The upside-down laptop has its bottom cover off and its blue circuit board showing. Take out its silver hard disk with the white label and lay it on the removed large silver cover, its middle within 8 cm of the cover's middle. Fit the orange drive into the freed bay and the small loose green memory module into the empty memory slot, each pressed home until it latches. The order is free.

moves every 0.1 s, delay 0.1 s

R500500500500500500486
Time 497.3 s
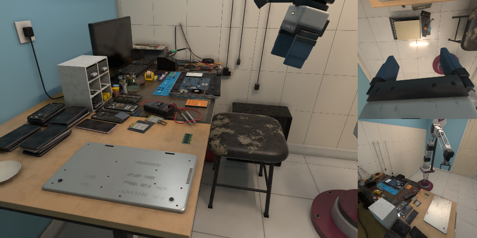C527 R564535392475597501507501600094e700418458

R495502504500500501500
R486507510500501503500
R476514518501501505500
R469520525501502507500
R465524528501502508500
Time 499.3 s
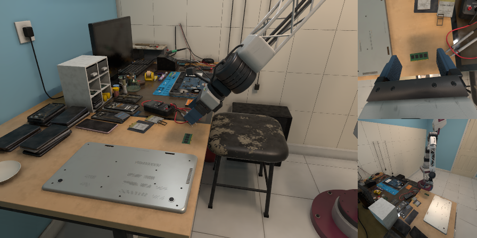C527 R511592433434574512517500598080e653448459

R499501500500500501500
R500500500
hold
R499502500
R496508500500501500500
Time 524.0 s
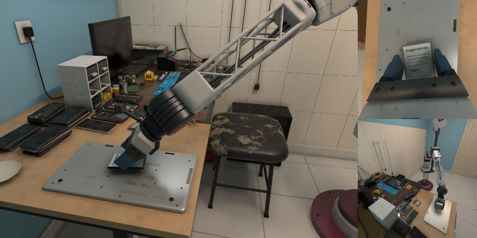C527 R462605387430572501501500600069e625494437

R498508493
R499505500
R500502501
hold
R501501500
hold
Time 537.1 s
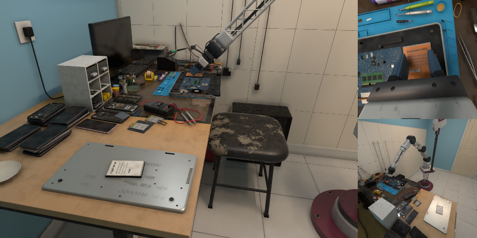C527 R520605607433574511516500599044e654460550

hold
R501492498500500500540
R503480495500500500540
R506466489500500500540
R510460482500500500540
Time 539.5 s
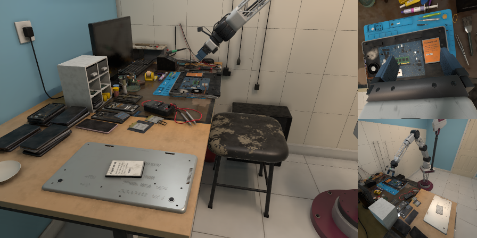C527 R528578593433574511516500599094e669440538

hold
hold
hold
hold
hold
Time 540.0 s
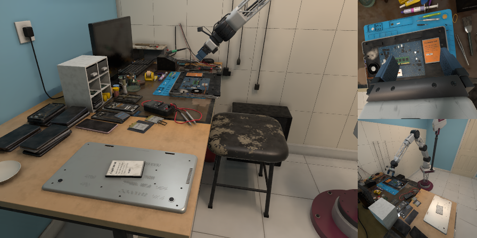C527 R528578593433574511516500599094e669440538

done
